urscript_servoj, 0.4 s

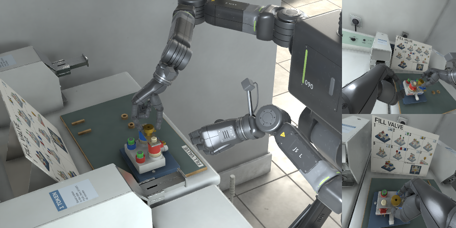R joints 92 59 -92 116 59 -71 96, 493 -224 141, 7 33 -94, 89 -45 -10, 21, tips 15 22 125, 15 72 125, 6 43 74, -10 41 63, -21 39 59. L joints 68 37 -69 127 36 -60 115, 430 -43 214, 7 -81 -58, -100 -8 0, 6, tips 15 -31 124, 15 -63 126, 6 -43 74, -10 -40 66, -21 -39 59. Torso joints 375. Base. Camera 1008 991 1141, -35 -73 -59, -89 46 -3
servoj([1.5993, 1.0353, -1.6013, 2.0203, 1.0280, -1.2322, 1.6805]) # right
rq_move(200) # right
set_thumb([0.015, 0.022, 0.125]) # right
set_index([0.015, 0.072, 0.125]) # right
set_middle([0.006, 0.043, 0.074]) # right
set_ring([-0.010, 0.041, 0.063]) # right
set_little([-0.021, 0.039, 0.059]) # right
servoj([1.1889, 0.6472, -1.2020, 2.2126, 0.6334, -1.0434, 2.0132]) # left
rq_move(238) # left
set_thumb([0.015, -0.031, 0.124]) # left
set_index([0.015, -0.063, 0.126]) # left
set_middle([0.006, -0.043, 0.074]) # left
set_ring([-0.010, -0.040, 0.066]) # left
set_little([-0.021, -0.039, 0.059]) # left
set_torso([0.375])
set_base([0.000, 0.000, 0.0000])

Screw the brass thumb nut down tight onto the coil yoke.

servoj([1.5077, 1.1841, -1.5667, 1.9818, 1.1856, -0.8351, 1.3649]) # right
set_middle([0.006, 0.043, 0.073]) # right
set_ring([-0.010, 0.040, 0.066]) # right
set_little([-0.021, 0.039, 0.060]) # right
servoj([1.1890, 0.6467, -1.2022, 2.2111, 0.6337, -1.0429, 2.0126]) # left
rq_move(237) # left
set_thumb([0.016, -0.031, 0.124]) # left
set_index([0.015, -0.062, 0.125]) # left
set_base([0.000, 0.000, 0.0001])
